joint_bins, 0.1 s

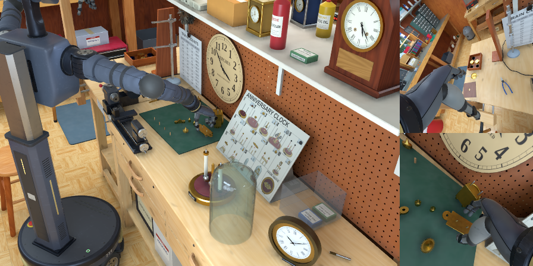R joints 88 97 -120 101 41 -33 67, 409 -587 47, 1 -1 -100, 87 -50 2, 57, tips 15 11 125, 24 83 126, 6 83 125, -10 40 67, -22 39 60. L joints 109 43 -71 102 78 -98 56, 541 175 456, 0 0 -100, -100 0 0, 96, tips 15 12 123, 21 -106 124, 4 -106 125, -13 -107 122, -28 -104 102. Torso joints 717. Base. Camera -1114 -1381 1111, 74 40 -54, 48 -88 0

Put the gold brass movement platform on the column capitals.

127 126 125 127 123 130 135 152 128 128 128 128 128 128 128 128 128 128 128 128 128 128 128 128 128 128 128 128 128 128 255 128 128 128 128 128 128 128 128 128 128 128 128 128 128 128 128 128 128 128
